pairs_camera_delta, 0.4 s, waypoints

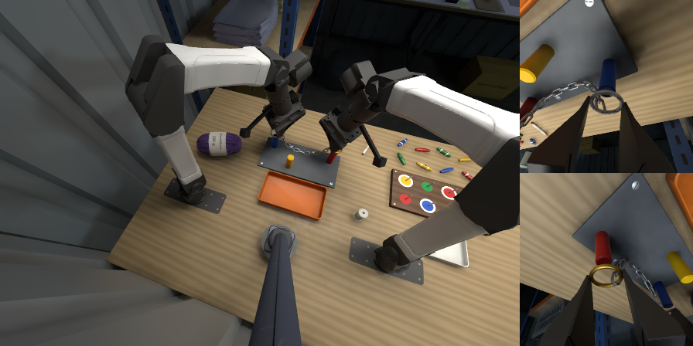R 243 -80 633, -19 23 95, -78 55 -29, 38. L 53 -138 672, 29 30 91, -48 -78 41, 38. Camera 1426, 0 -46 -89

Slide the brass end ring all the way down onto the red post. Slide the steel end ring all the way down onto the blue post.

R: position x=+2 y=+13 z=+23 rotation rx=-0.5 ry=+0.0 rz=+0.1 grip=-4 | L: position x=+0 y=+0 z=+0 rotation rx=-0.4 ry=+0.2 rz=+0.9 grip=-5
